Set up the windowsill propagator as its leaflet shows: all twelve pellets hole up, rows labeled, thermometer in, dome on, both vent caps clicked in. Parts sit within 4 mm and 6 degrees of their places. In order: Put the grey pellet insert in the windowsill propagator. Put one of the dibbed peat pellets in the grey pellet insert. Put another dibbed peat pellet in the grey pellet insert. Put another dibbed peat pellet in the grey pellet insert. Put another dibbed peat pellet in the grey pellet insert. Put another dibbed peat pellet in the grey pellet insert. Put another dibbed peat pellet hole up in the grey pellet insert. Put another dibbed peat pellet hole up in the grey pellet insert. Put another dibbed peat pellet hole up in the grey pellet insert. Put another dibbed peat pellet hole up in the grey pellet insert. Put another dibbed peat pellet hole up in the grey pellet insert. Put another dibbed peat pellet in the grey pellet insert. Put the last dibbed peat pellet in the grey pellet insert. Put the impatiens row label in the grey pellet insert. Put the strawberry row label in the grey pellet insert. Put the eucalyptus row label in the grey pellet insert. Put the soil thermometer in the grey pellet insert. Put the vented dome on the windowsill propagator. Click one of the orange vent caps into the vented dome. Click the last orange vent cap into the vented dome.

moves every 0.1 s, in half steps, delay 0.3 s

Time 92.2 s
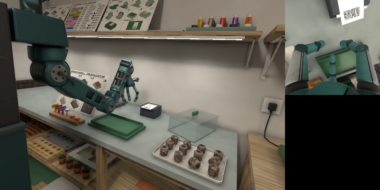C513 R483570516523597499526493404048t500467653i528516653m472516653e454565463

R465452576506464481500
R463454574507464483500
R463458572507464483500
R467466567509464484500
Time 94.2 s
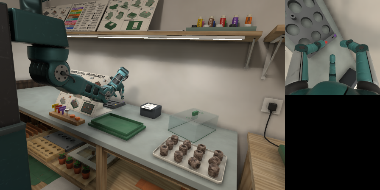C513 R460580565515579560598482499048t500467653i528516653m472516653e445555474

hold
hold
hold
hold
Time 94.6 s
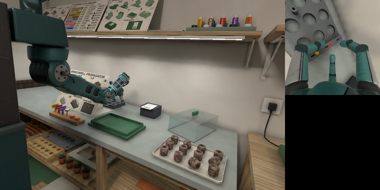C513 R459586566511578562598481506048t500467653i528516653m472516653e446556473

hold
R498518506
R495534512
R494540510
R498532506
R500520500
hold
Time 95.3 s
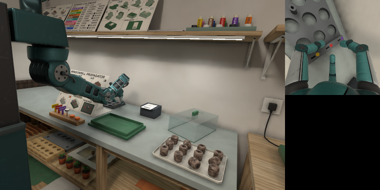C513 R459589567511578561598481506048t500467653i528516653m472516653e445556473

hold
Rt500503500i497499500m503499500
Rt500509500i493496500m507496500
Rt500512500i489494500m511494500
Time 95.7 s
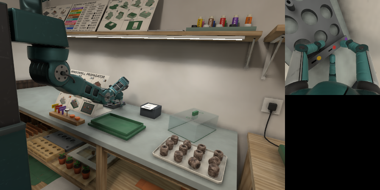C513 R459594568511578561598481506048t500467653i528516653m472516653e445557473

Rt500503499i496498499m504498499
Rt500507497i490494496m510494496
Rt500513495i484491492m516491492
Rt500514495i484491492m517490492
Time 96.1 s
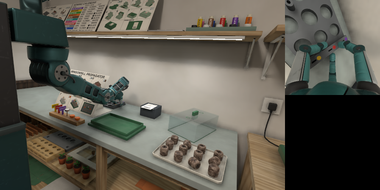C513 R459594568511578561598481506031t500477653i520512653m479512653e445557473

Ri489494495
Rt500514494m518490491
Rt500515494i497498499m519489490
hold
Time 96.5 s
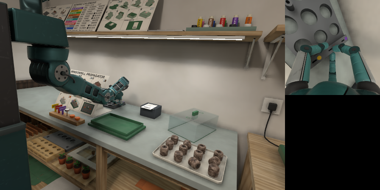C513 R459594568512578561598481506017t500478652i506503645m482511652e445557473

R503500497
R522500487
R545500476
R560500468m515491491
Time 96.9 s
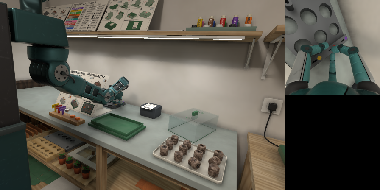C513 R459594568512578561598481506015t500479652i504503645m482511652e445557473

R563500465t500512494i499499499m514492492
R564500463m513493493
R563500465t500511495i500500501m512493494
R555498468
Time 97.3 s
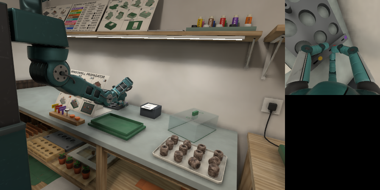C513 R468594563512578561598481506012t500480652i504502645m484509651e449558471

R546498469499502501500i500499500m512493493
R539500471499506501500
R535500472500506500500
R531500471500506500500
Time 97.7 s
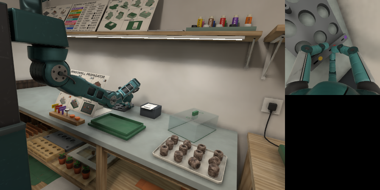C513 R479594557511578562598481506013t500479652i504502645m484509652e456558467

R532500470500506500500
R528500469500510500500
R525500466500512500500
R516498464500516500500
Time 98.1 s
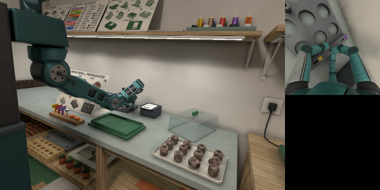C513 R487594550514578561598481502013t500479652i504502645m484509651e459561463

R513498461501520501500
R503500460500524500500i500498500
R495500461499526501500t500512494i500498500m512494494
R483500461500528500500i500498500m512494494
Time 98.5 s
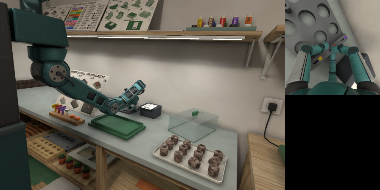C513 R492594542520578559598481492013t500479652i504502645m484509651e460566458

R479500466500530500500i500498500m512494494
R480500471500526500500i500498499m513494493
R486500480500520500500t500510495i499498499m510495495
R491500489t500503499i500499500m503498499
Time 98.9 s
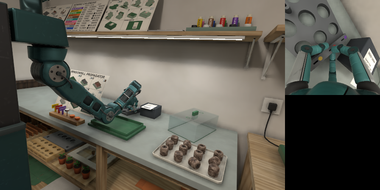C513 R491594534531578555595481474013t500479652i504502645m484509651e455575452

R496500496t500499500i501500500m499500500
Rt500499500i501501500m499501500
Rt500499500i502501501m498501500
Rt500498500i503502501m498501500
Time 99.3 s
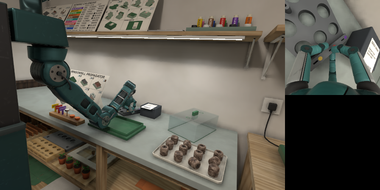C513 R488594530537578551591481463013t500479652i504502645m484509652e450581449

Rt500494500i509505503m495503500
Rt500492500i514508505m494504501
Rt500495500i515509505m494504501
Rt500499500i512507504
R500496500i508504503
R500478500
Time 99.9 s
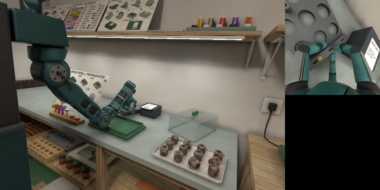C513 R488594530537578551591481463028t500472652i512507647m479512652e450581449

R500456500501502501500t500498500i505503501m497502500
R499440504499506504500t500492500i509505501m492504500
R495440509496512507500t500486500i513507500m488507500
R491460516495520512500t500483500i515509500m485509500
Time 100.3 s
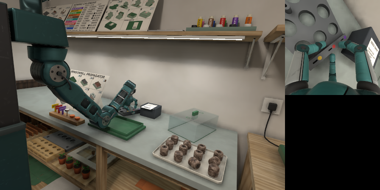C513 R488592530537578551591481463041t500471652i524514652m475514653e451580450

R489484522494528516500t500482500i516509500m484509500
R489496525494532519500t500482500i516509500m484509500
R489498525493532520500t500483500i516509500m484509500
R489500525493532520500
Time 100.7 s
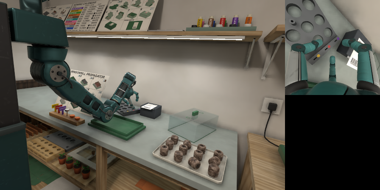C513 R487581532537581546588485456067t500458653i536521653m464521653e453574455

R490498523494534519500
R489500522494532519500
R489500525494532519500t500499500
R489498525493532517500
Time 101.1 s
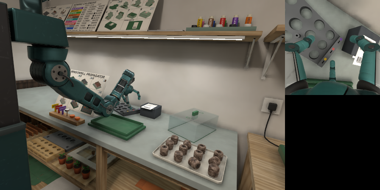C513 R485581537534588533577494437109t500437653i554531653m446531653e452569461

R490498523493532517500
R490498523494532519500
R490498523494532519500
R490498523494532519500
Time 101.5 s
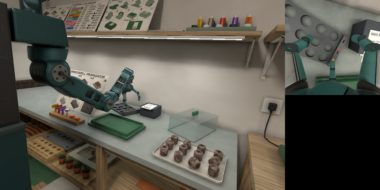C513 R483581541528594521561500421113t500435653i556532653m444532653e451563466

R490500523494532519500
R490500523494534519500
R490500523494532519500
R490502523494532519500
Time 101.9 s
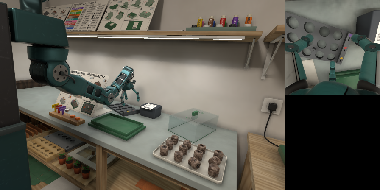C513 R481581545520597512543502410113t500435653i556532653m444532653e451555471

R490508520494530516500
R492524515495520512500
R498538509499510507500
R500530503500504503500
